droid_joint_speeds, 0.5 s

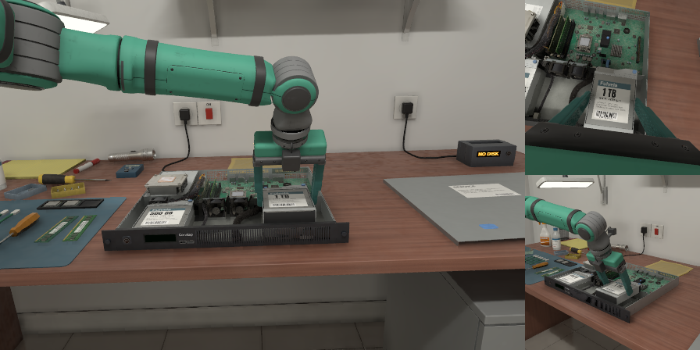R joints 38 78 98 86 130 78 -86, 270 -713 831, 33 -33 -89, -71 -71 0, 101. Camera -231 -126 1126, 67 -68 -30, -72 -69 -3

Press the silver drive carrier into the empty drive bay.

[0.00, -0.02, 0.02, -0.01, 0.02, -0.02, -0.01, 0.29]
